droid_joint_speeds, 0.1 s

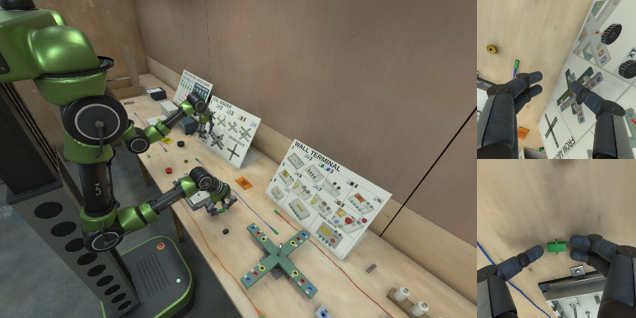R joints 1 -21 123 -10 -61 -166, 397 -245 5, 2 -1 -100, -97 24 -2, 36, tips 0 -27 129, 12 26 131, -12 26 130. L joints -6 15 104 -16 -84 -157, 593 199 116, -3 -1 -100, 93 35 -3, 43, tips 0 30 146, 12 -30 147, -12 -30 147. Torso joints 637. Base. Camera 64 -772 780, 49 62 -61, 79 -61 2

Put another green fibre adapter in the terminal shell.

[0.00, -0.01, -0.01, 0.00, 0.02, 0.00, 0.71, 0.000, 0.000, 0.000, 0.000, 0.000, 0.000, 0.000, 0.000, 0.000, 0.00, 0.00, 0.00, 0.00, 0.00, 0.00, 0.65, 0.000, 0.000, 0.000, 0.000, 0.000, 0.000, 0.000, 0.000, 0.000, 0.000, 0.000, 0.000, 0.00]
